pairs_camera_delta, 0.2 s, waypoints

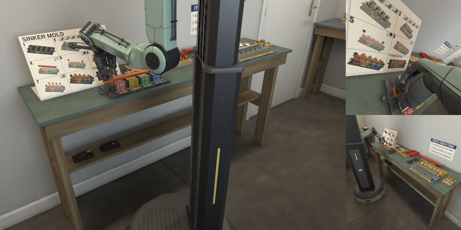R -316 -187 1291, 1 85 52, 16 -51 84, 21, tips 17 36 148, 30 77 149, 8 75 149, -13 51 68. Base. Camera 1420, -1 -87 -49

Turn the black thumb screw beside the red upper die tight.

position x=-1 y=+0 z=+1 rotation rx=+0.0 ry=+11.6 rz=+6.3 grip=-15 thumb thumb_x=+12 thumb_y=+27 thumb_z=-9 index index_x=-2 index_y=-14 index_z=-4 middle middle_x=-1 middle_y=-10 middle_z=-4 ring ring_x=+0 ring_y=-1 ring_z=+1 | base forward=+0 left=+0 turn_left=+0.0
